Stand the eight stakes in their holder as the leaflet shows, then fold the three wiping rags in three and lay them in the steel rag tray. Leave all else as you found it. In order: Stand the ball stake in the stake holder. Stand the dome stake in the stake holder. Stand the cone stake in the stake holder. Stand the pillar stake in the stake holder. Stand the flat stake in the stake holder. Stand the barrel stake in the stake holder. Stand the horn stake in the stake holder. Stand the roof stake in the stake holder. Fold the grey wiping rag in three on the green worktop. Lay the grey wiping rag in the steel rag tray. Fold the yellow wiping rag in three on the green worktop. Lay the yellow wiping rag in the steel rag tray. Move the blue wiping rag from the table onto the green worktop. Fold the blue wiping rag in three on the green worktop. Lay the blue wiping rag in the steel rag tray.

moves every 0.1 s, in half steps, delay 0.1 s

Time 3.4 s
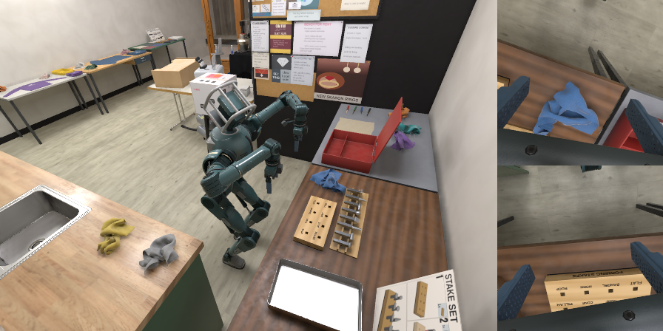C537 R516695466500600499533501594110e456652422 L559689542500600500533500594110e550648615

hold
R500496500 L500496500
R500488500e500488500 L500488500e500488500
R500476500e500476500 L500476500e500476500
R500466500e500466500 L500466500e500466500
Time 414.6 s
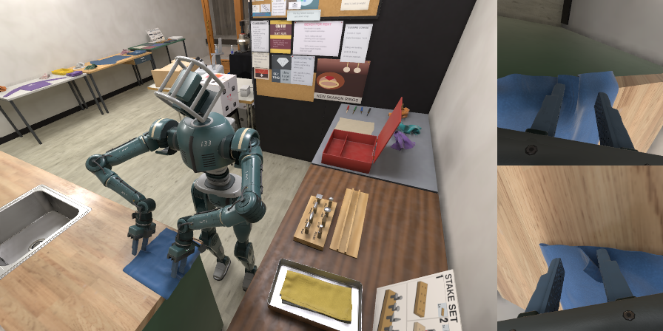C537 R363728399474583451539556574039e318651463 L412728372474583450461444427036e492648387

R514484525509500496500e495488505 L518484522507500496500
R512482524509500494500 L518484522507500496500
R512482522511500493500 L515482521509500494500
R512482522513500493500 L515480521511500493500
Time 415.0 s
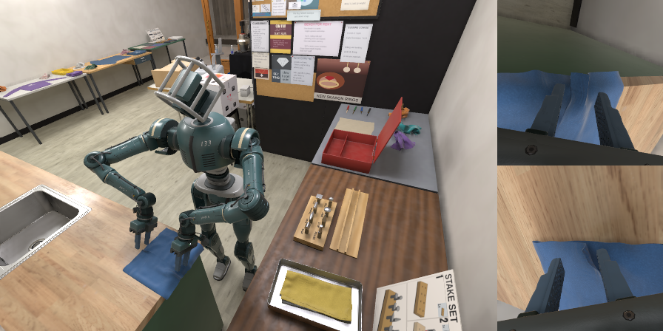C537 R366724405478588458541548578039e317647464 L416724378477587456460450423036e495644387

R512480522513500493500 L515480521511500495500
R509482520513500493500 L515482521511500495500
R509482520513500495500 L515482521511500493500
R509484520513500495500 L515482519511500493500
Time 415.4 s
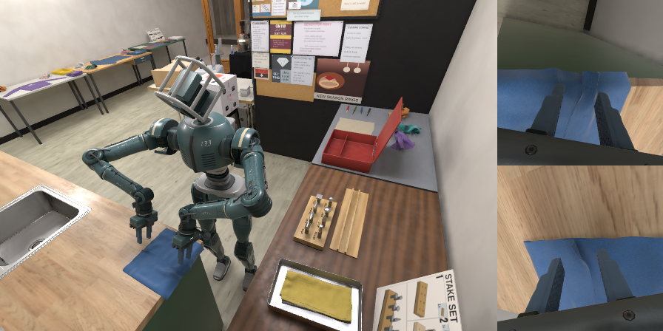C537 R368719410483593466543538582039e316644465 L420719383481591463458459419036e498640387

R509486518513500493500 L514484517511500493500
R508486517513500493500 L514486517511500493500
R508484517513500493500 L512486516511500495500
R508486517511500493500 L512486514509500496500
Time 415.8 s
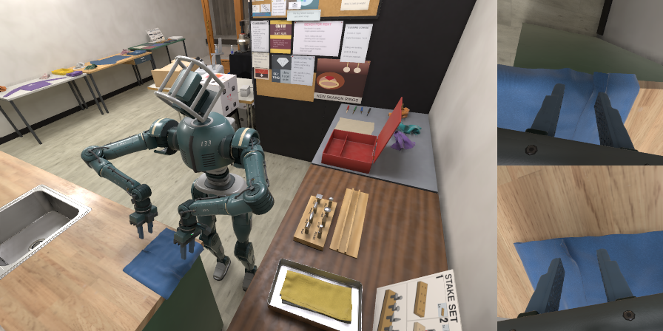C537 R370716414487596475544529585039e315642466 L422716386485594470457466416036e499638387

R508488515509500494500 L512488514509500494500
R505490513509500496500 L509490512507500496500
R503492512507500496500 L506492509505500497500
R504494507505500497500 L506494507505500497500
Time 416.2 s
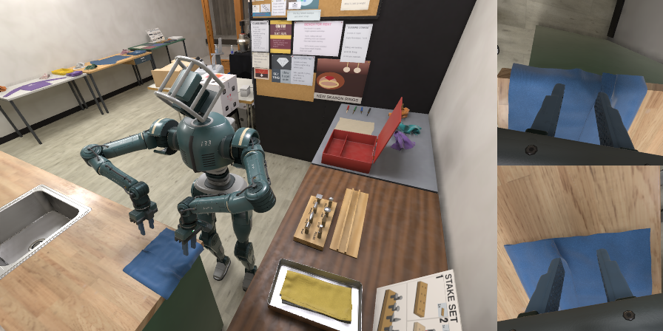C537 R371714417491598482545520587039e315640468 L425714389488596477455474414036e501636387

R503496505506500499500 L503496505
R501498504504500499500 L502498501502500500500
R500498500 L502500500502500500500
L500500500
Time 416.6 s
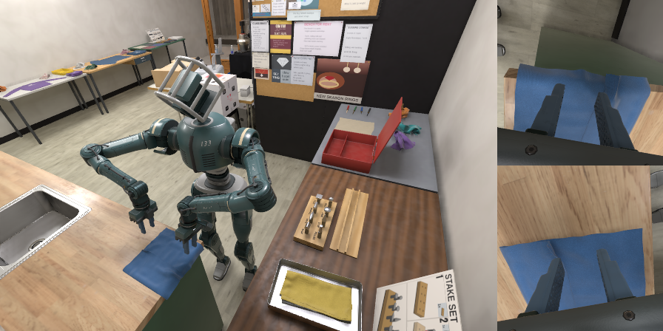C537 R371713418492599485546517587039e315640467 L425713390489597478455476414036e501635387

hold
hold
R500504498 L501502506498500500504
R501510498502500500500 L505504511495500503500
R501516496503500497500 L508508517493500506500
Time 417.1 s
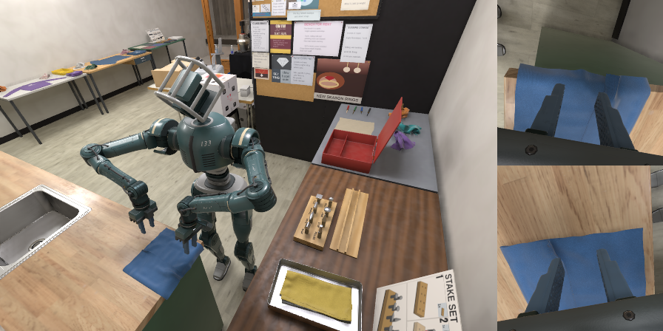C537 R371713418492599485546517587039e315640467 L425713390489597478455475414039e501635387

R501518494505500497500e504502491 L512510522492502508500e509502502
R500522492507500496500 L512512526488502509500
R500524490507500496500 L515512527486500510500
R502526489507500496500 L515514529486500512500
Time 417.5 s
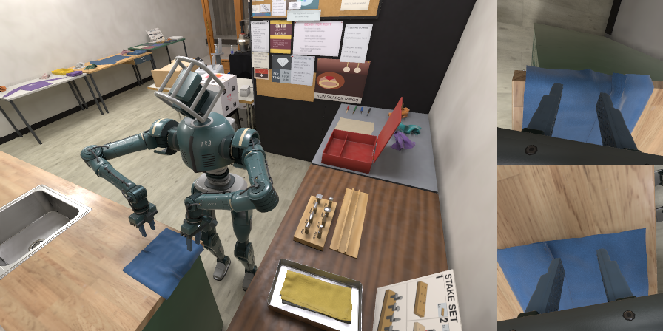C537 R371717416494599489546513588039e316641465 L427715395483594471456466417040e503636387

R501526487507500496500 L513514530486502512500
R500526490507500496500 L513514530486502510500
R500524490505500497500 L513514528486502510500
R500526492505500497500 L511516528486502512500
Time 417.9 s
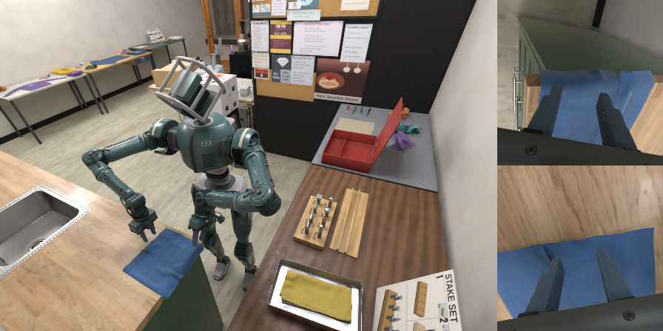C537 R372723414497600495546506588039e318644463 L431718401475589461459454421040e505642388

R501526494505500497500 L511516526486502512500
R501524494503500497500 L509516527486502512500
R501522494 L508516525486502512500
R501518496502500500500 L508516523486502510500
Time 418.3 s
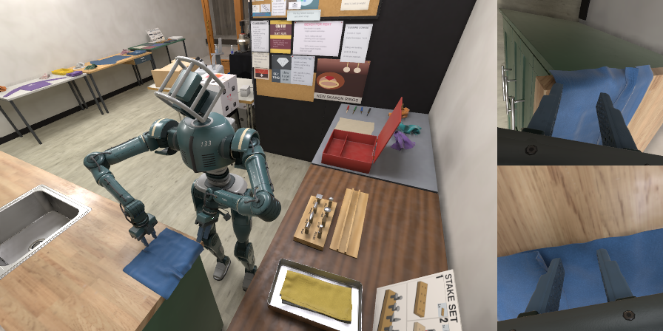C537 R372729412500600499546501589039e319647461 L433722407467581452462442428040e505650388

R501516496 L508516523488502509500
R500514498 L507514519490502509500e505544511
R500510498 L505510513491502506500e512542514
R500508498 L502508510493502506500e511534512
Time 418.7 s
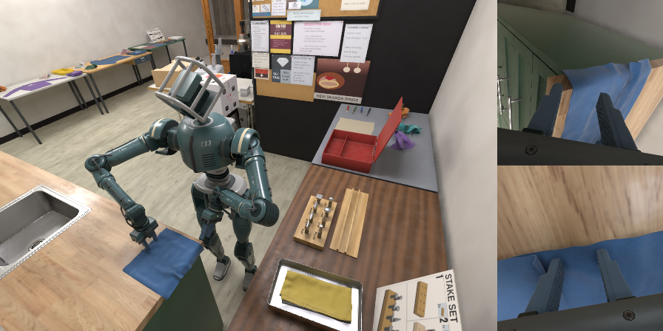C537 R372732411500600500546500589039e320649459 L434725412460574445466433434040e504660390

R500506500502500500500 L501506506e511522510
R500504500 L501502504498500500500e507512504
L500500500
hold
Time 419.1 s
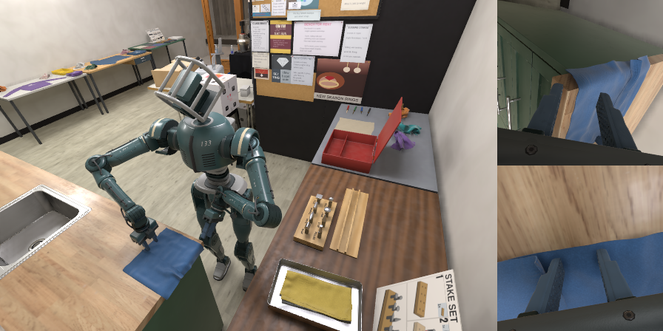C537 R372733411500600500546500589038e320650459 L435726414458571443467430437040e506665392

hold
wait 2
R497504503
R495504503
R495504503
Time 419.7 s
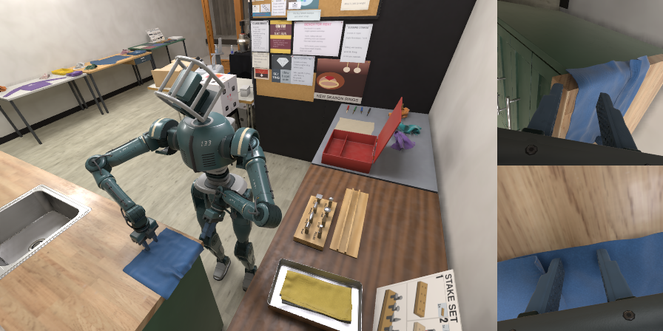C537 R372733411500600500546500589039e320650459 L435726414458570443467429437040e506665392

R493504504
R493504506
R493504506
R493504506
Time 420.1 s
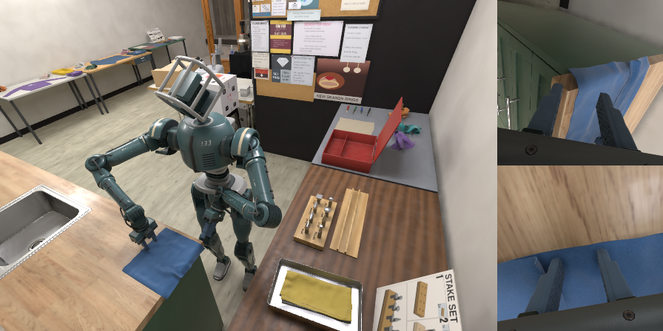C537 R371733412500600500546500589039e320650460 L435726414458570443467429437040e506665392

R493504506
R493504506
R493504504
R495504503
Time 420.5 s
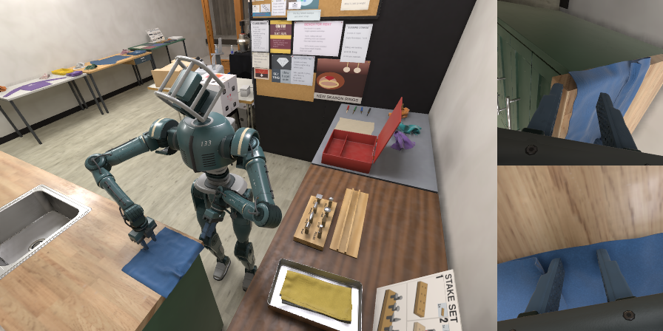C537 R369733412500600500546500589039e319649461 L435726414458570443467429437040e506665392

hold
R497504503
hold
hold
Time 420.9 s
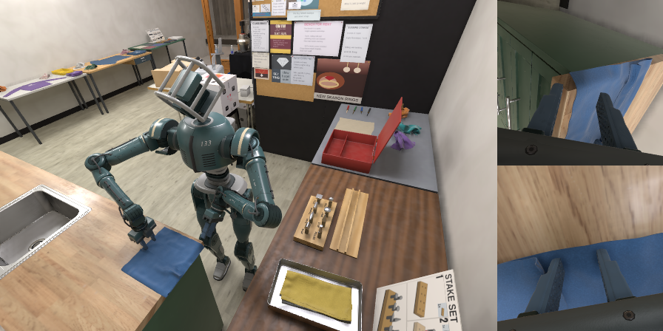C537 R369733413500600500546500589039e319649462 L435726414458570443467429437040e506665392

hold
R497504503 L500500500500500500504
hold
R497504503
R497504503
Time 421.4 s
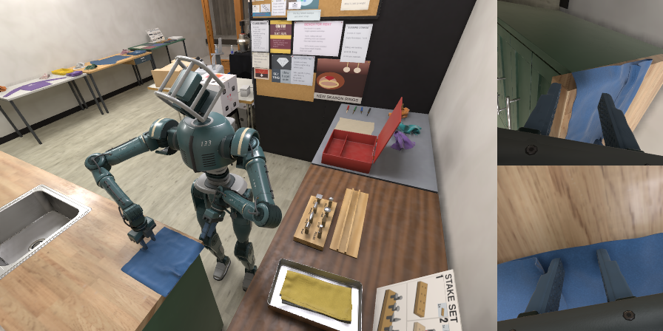C537 R369733413500600500546500589039e318649462 L435726414458570443467429437044e506665392

R497502505 L500502498
R499498504 L498506499
R501492506 L498508499
R504486507 L498508499e510512506
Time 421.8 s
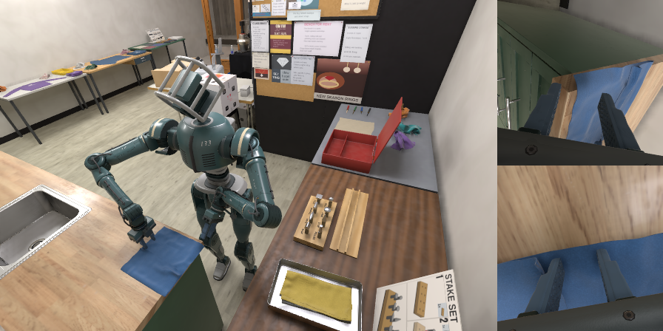C537 R368733413500600500546500589039e318649462 L435727414458571443467429437044e506665392

R505486511 L497510497e516518508
R508488515 L497512495e515516509
R508490517 L497514495
R511492518 L497514495
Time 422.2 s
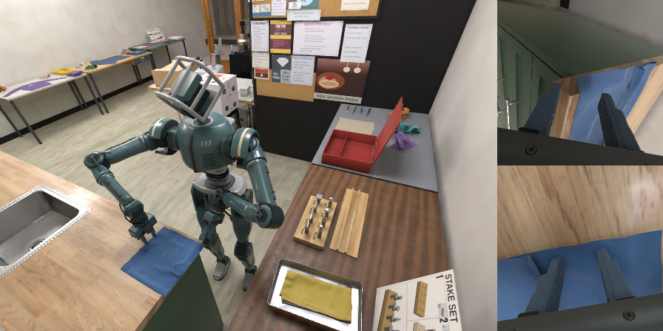C537 R370730416500600500546500589039e317648464 L434729413459571443467430437044e508669394

R512494522 L497516495
R512496522e495492505 L497516495
R512498522 L497514495
R511500520 L496512493
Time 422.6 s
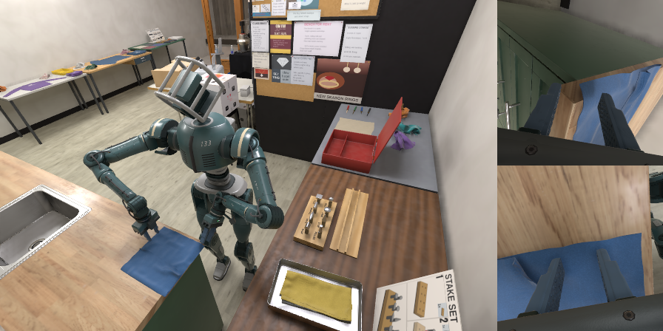C537 R372729421500600500546500589039e316647465 L433733412459571443467430437044e508670394

R511502520 L494512493
R512504522 L494512493
R512506522 L494510491
R511508520 L493506489
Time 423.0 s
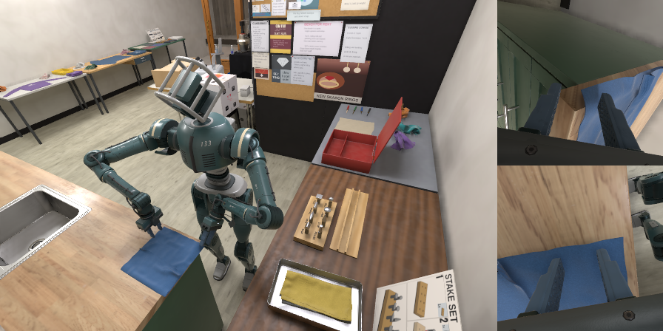C537 R375729426500600500546500589039e316648466 L432736410459571442467429437044e508671394

R511508518 L493506489
R508510517 L495504489
R505512511 L495502489
R504510507 L493500489
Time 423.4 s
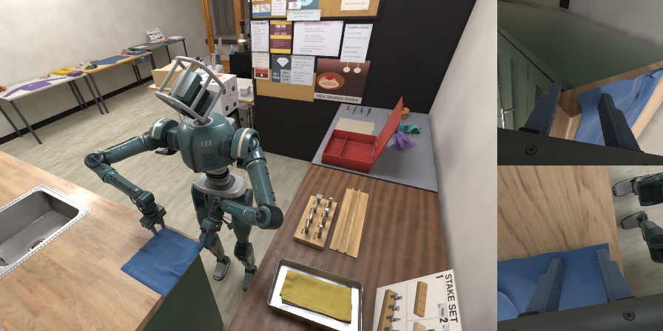C537 R376731430500600500546500589039e316649466 L431736407459571443467429437044e508670394

R503510505 L494500491
R503510503 L496500493
hold
R500504502 L500502498
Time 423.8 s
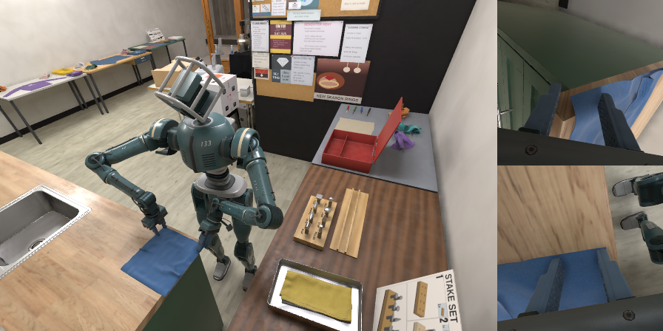C537 R377733430500600500546500589039e316650466 L430736406459571443467429437044e508669394

L500502498e495494497
hold
hold
hold
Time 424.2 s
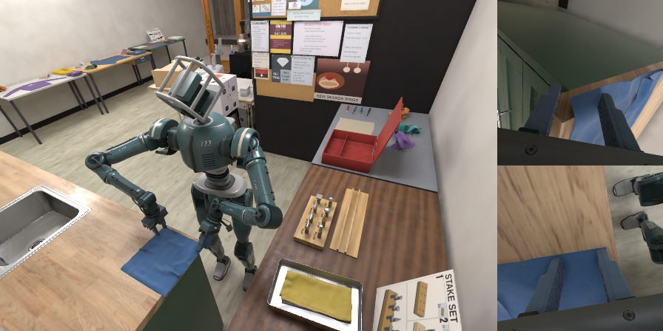C537 R377733431500600500546500589039e316650466 L430737405459571443467429437044e507669393

R500506500500500500497 L498498500500500500497
hold
hold
R498506500502500500497 L500500500500500500497
hold
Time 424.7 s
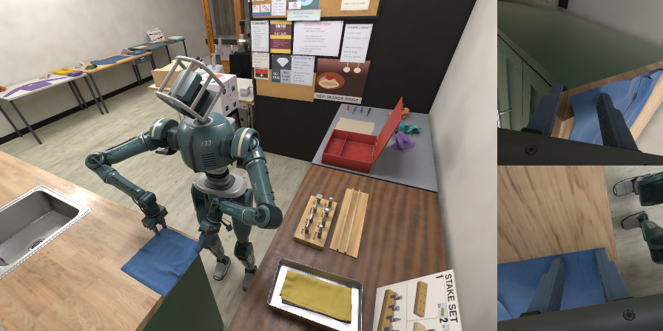C537 R377733430500600500546500589033e316650466 L430736405459571442467429437038e507669393

R498506500500500500497 L500500500500500500497
hold
R500506502500500500497 L500500498500500500497
hold
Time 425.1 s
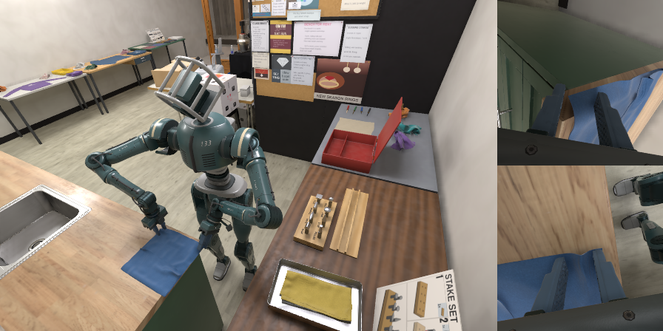C537 R377733430500600499546500589028e316650466 L430736405459570442467429437032e507669393

R499506502502502500497 L500500500500500500497
L500500500
R498506500500500500497 L500500500500500500497
hold
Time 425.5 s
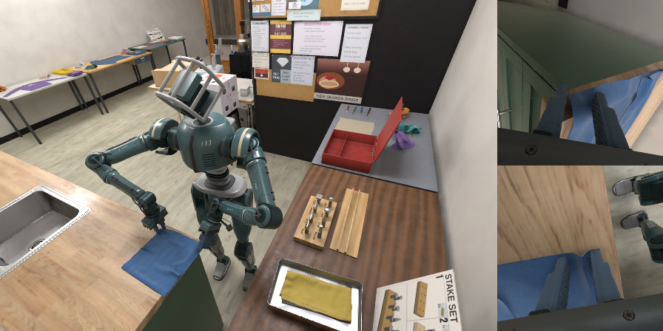C537 R377733430500600499546500589022e316650466 L430736405458570442467429437026e507669393

R498506500502500500497 L500500500500500500497
hold
R498506500500500500497 L500500500500500500497
hold
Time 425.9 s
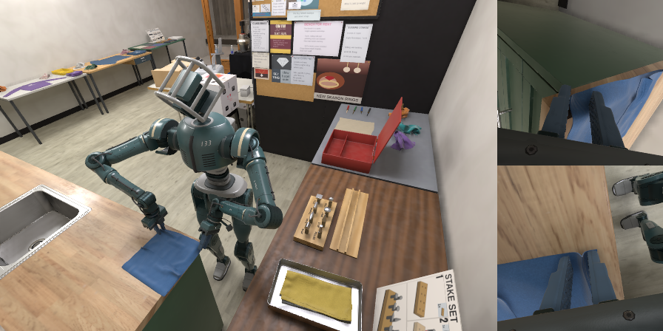C537 R377733430500600500546500589016e316650466 L430736405458570442467429437020e507669393

R500506502500500500497 L500500500500500500497
hold
R499506502502500500497 L500502498500500500497
hold
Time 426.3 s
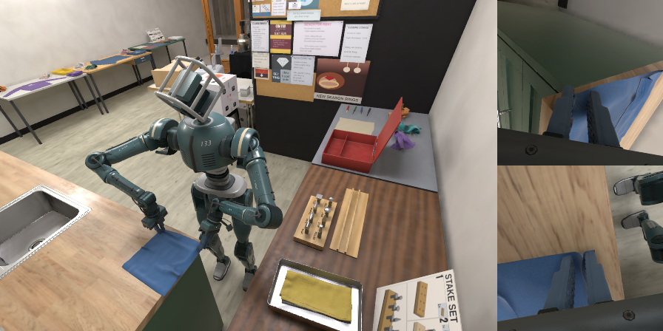C537 R377733430500600499546500589011e316650466 L430736405458570442467429437014e507669393

R498506500500500500497 L500500500500500500497
hold
R499506502502500501497 L498500500500500500497
hold
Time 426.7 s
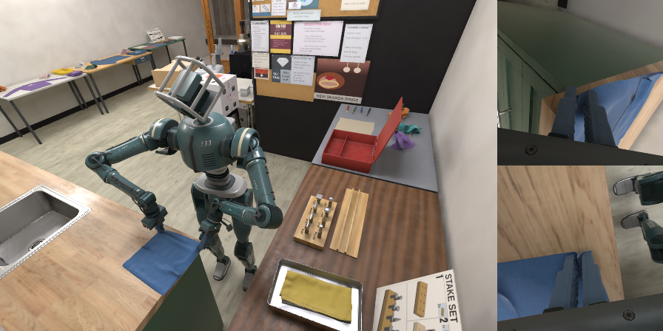C537 R377733431500600500546500589003e316650466 L430736405458570442467429437006e507669393

R498506500500502500500 L500500500500500500497
L500500500
L500502502502500500500
hold
hold
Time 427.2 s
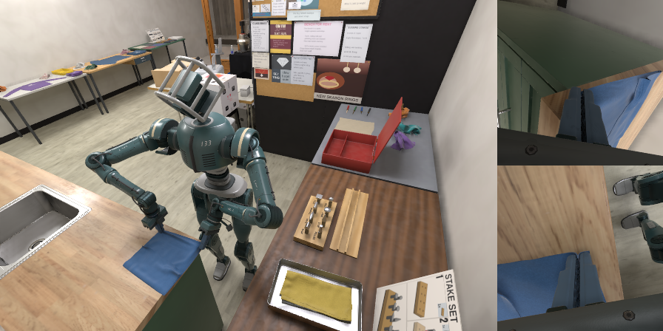C537 R377733430500600500547500588003e316650466 L430736405458570442468429437002e507669393

R498506499 L500502500500500500507
hold
L500502500
hold
R497506497 L500500500
hold
L500500498
hold
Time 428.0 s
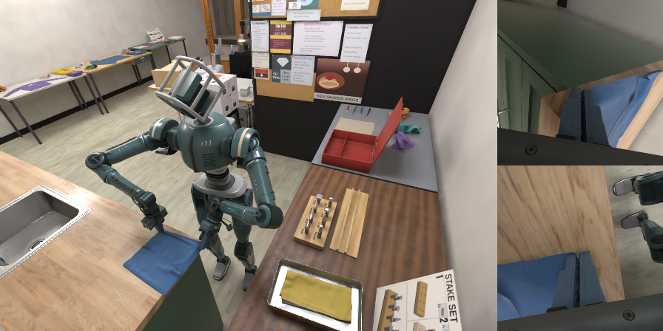C537 R377733430500600500547500588003e316650466 L430736405458570442468429437002e507669393

hold
R497506497
L500498498
R495506497
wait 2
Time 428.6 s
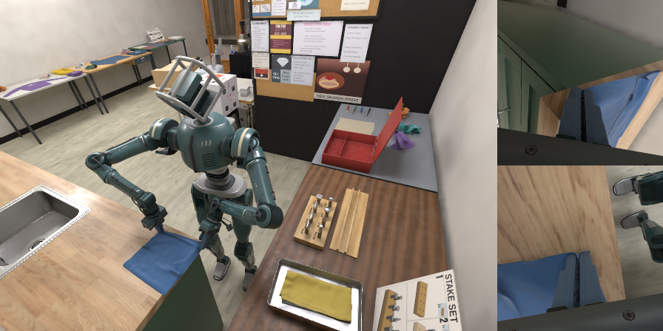C537 R377733430500600500547500588003e316650466 L430736405458570442468429437002e508669393

hold
R497506497 L500498500
hold
R495506497
hold
L500498498
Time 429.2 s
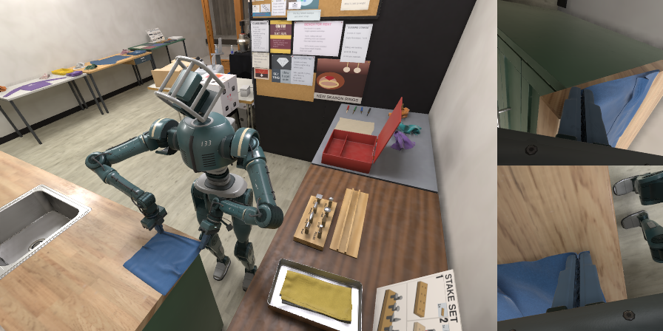C537 R377733429500600500547500588003e316650466 L430735405458570442468429437002e508668393

hold
R497506497
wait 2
R495506497
L500498500
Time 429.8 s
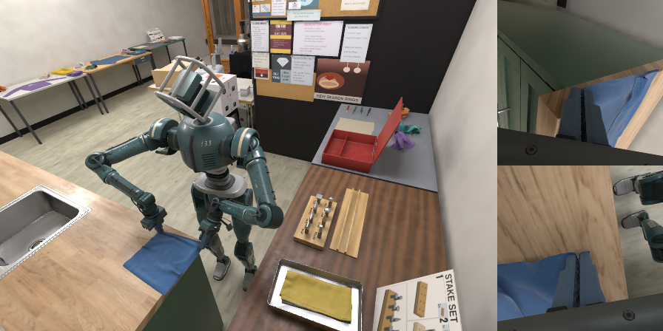C537 R377733429500600500547500588003e316650466 L430735405458570442468429437002e508668393

hold
hold
R497506497
L500498498
R495506497
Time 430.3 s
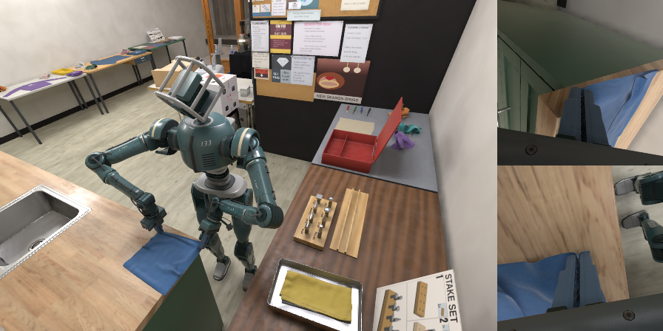C537 R376733429500600500547500588003e316650466 L430735405458570442468429437002e508668393

hold
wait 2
L500500500502500500490
R498504499
L500498502
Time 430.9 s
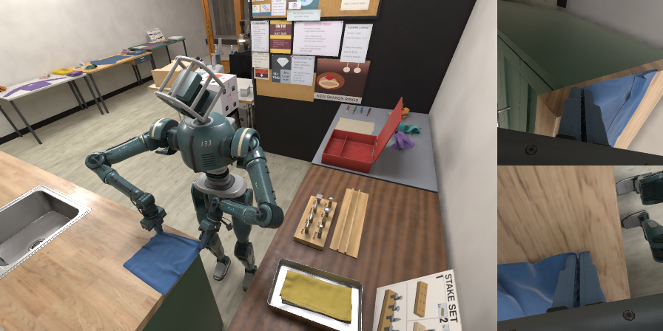C537 R376733429500600500547500589003e316650466 L430734405458570443468429437002e508668393

R498502499 L501498504
L501498506
L503498505
L504498507
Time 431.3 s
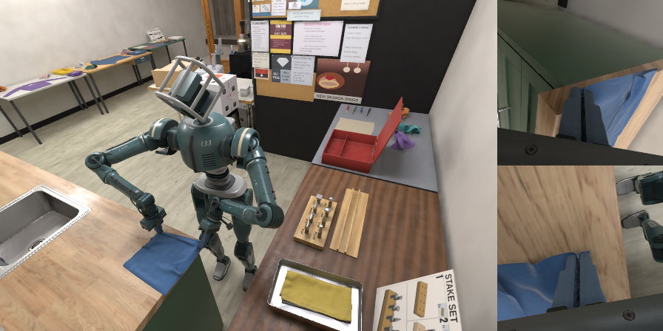C537 R376733429500600500547500588003e316650466 L430734406458571443468430437002e508668393

R498500499 L504498507
L503498503
R498498499 L500496502
R498494500 L500492500
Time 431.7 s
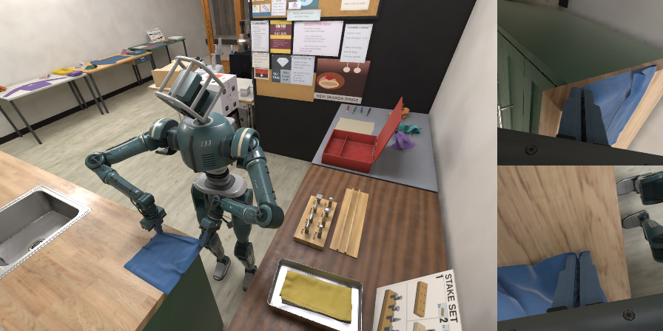C537 R376733428500600500547500588003e316650466 L431733407458571443468430437002e508668393

R498492500 L500488500
R500490498 L500484498500500498500
R499486496 L499478496
R499482496 L497472495503500497500
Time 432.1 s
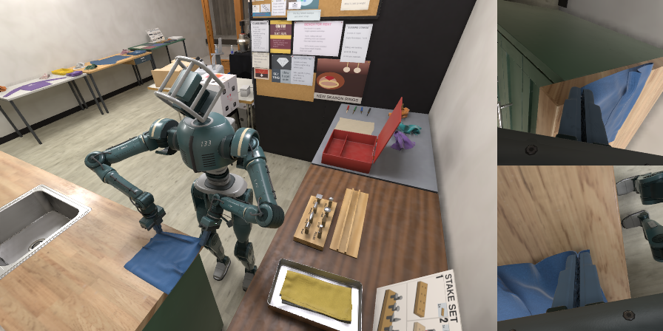C537 R376731428500600500547500588003e316649466 L431731407459571443467430437002e508667393

R499478494 L494470491505498495500
R496474493502500500500e500480498 L492466485507498494500e493462487
R496472491 L489462482509498494500e495456487
R495474487502498500500 L487464481512500491500
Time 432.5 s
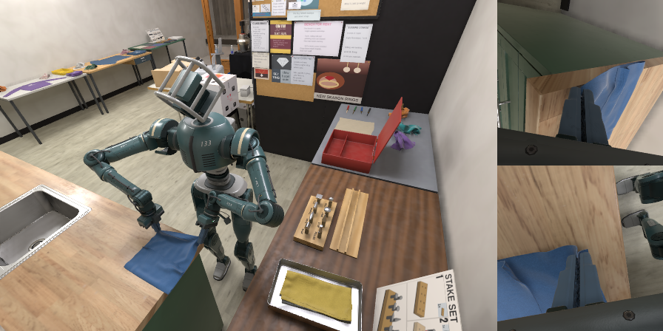C537 R375727427500600500547500588003e316646466 L430724405461574445466433434002e508661391

R494474485504500499500 L487466479512500491500
R491476482503500497500 L486466475511498493500
R491478480 L485468473511498493500
R488478478502500500500 L483472471512500491500
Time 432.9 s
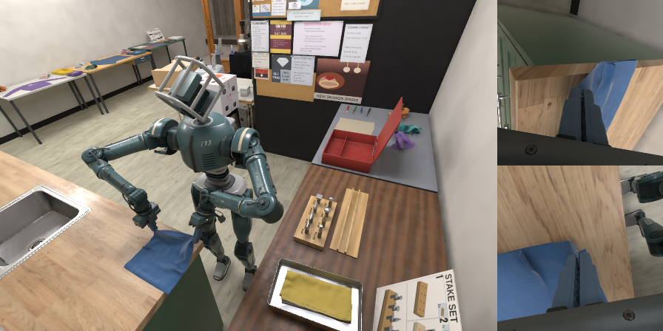C537 R374720423502600503546497589003e315643466 L426715399467582452462442427002e507650389

R488480476504500499500 L482474469512500491500
R488484474 L481478465513498493500
R486488475501500498500 L479482466513498493500
R485490473503500497500 L479484464512500491500
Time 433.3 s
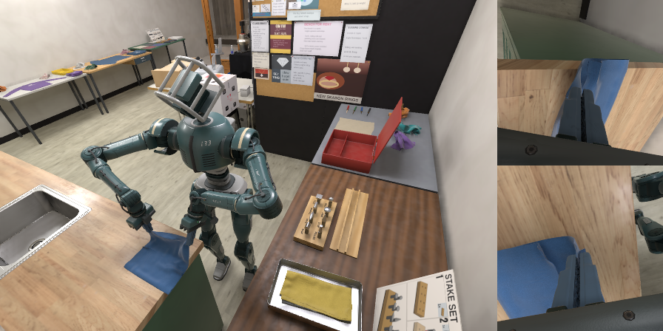C537 R371716418502600504546495589003e316641465 L423709392473588461460452422002e506643388

R485492471 L478488462512500491500
R485496471502500500500 L480494460513500493500
R485498471502500500500 L478498460513500493500
R485502473504500499500 L478502460512498491500
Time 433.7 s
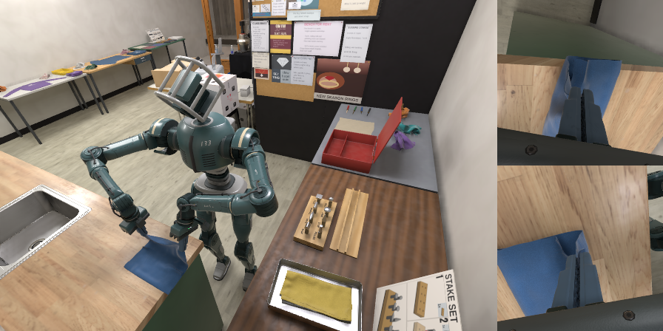C537 R368715412504600506546493588003e317641463 L419707385478592469457462418002e503641387

R483506473503500497500 L478504460512498491500
R485510473 L478510460512500491500
R485510473502500500500e510500483 L480514462514500490500e465500498
R485512473502500500500 L483518463512500491500
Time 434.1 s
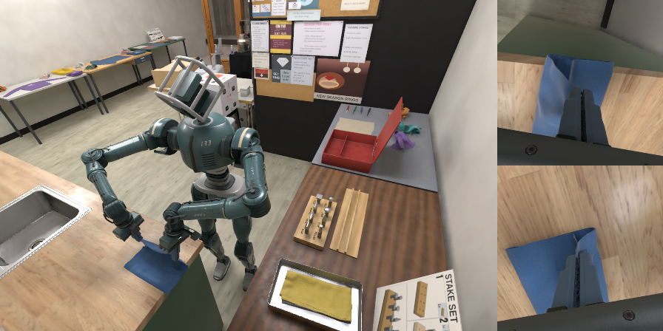C537 R365716406505599509546490588003e319642461 L414708376485596478455474414002e496642387

R486514475502500500500 L481518464511500493500
R488518478502500500500 L482524467511498493500
R489520480501500498500 L484526469510498491500
R490520484501500498500 L485528473508500492500
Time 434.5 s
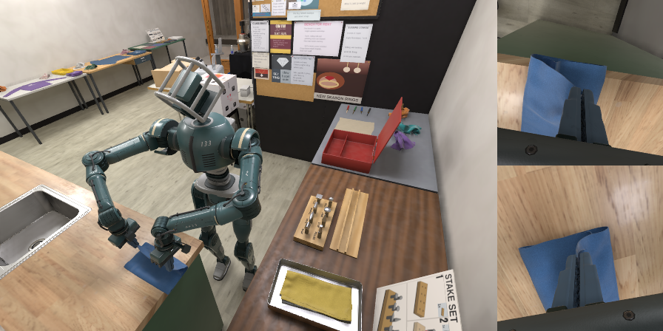C537 R362719400505599511546488588003e321644457 L410713368491599488455485412002e488644387

R490520486502500500500 L488528474507500494500
R493518487 L488528478507500494500
R496518491 L489526482505500495500
R494518493502500500500 L492524485503500497500
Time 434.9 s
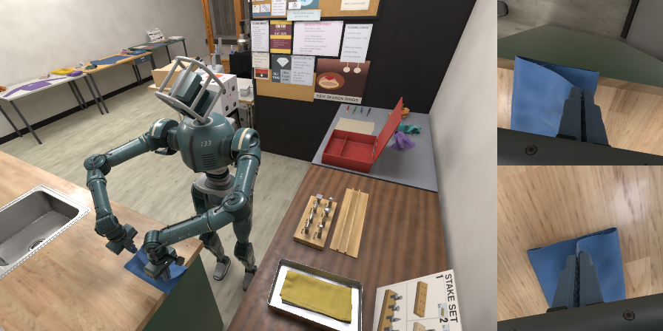C537 R360724396506599512546486588003e324647454 L407720362497600496454495411002e478649388

R495516495 L495522487503500497500
R497514495 L495518489503500497500
R497514495 L496516491
R499512496502500500500 L496514493501500498500
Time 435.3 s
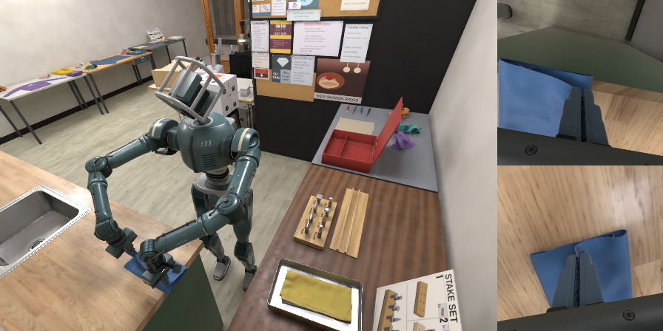C537 R359727395507599513546486588003e325648453 L406724360499600498454498411002e474652389

R500510498 L497512495
R498506499 L497510497502500500500
R500504498 L499506496
hold
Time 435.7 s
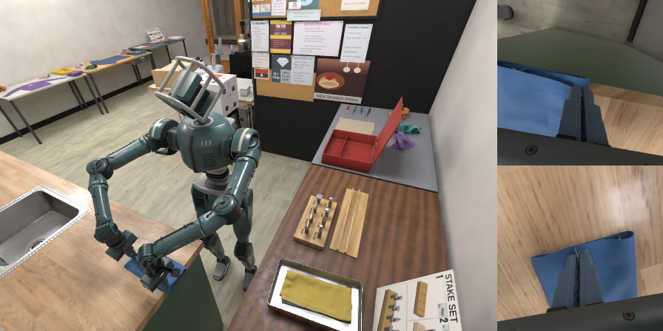C537 R359729395507599514546485588003e325650453 L405727358500600500454500411002e471654390

R500502500
L500500500
hold
R500500500500500500537
hold
